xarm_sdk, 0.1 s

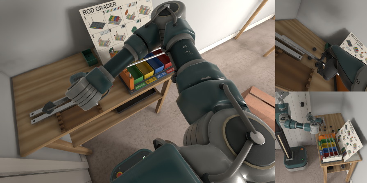R 478 13 108, 22 1 -97, 97 1 23, 1, tips 17 34 106, 19 56 108, 7 45 62, -10 43 56, -22 42 51. Base. Head -32 59. Camera 112 -38 563, 44 -28 -85, -53 -85 0
arm.set_servo_cartesian([477.5, 13.3, 107.7, 167.0, -0.3, 90.5])
arm.set_gripper_position(12)
arm.move_thumb(17.2, 34.2, 106.3)
arm.move_index(18.5, 56.2, 107.9)
arm.move_middle(6.8, 45.0, 62.5)
arm.move_ring(-9.9, 42.6, 56.0)
arm.move_little(-21.9, 42.1, 50.8)
base.move(0.0, 0.0, 0.0)
head.move(-32.0, 58.6)

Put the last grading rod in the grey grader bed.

arm.set_servo_cartesian([475.5, -32.2, 134.4, 167.0, -0.4, 90.0])
arm.set_gripper_position(0)
arm.move_thumb(17.8, 38.3, 104.2)
arm.move_index(19.5, 50.7, 104.6)
arm.move_middle(6.8, 44.4, 62.6)
arm.move_ring(-10.0, 42.9, 55.9)
arm.move_little(-21.4, 41.9, 51.2)
base.move(-0.1, 0.0, 0.0)
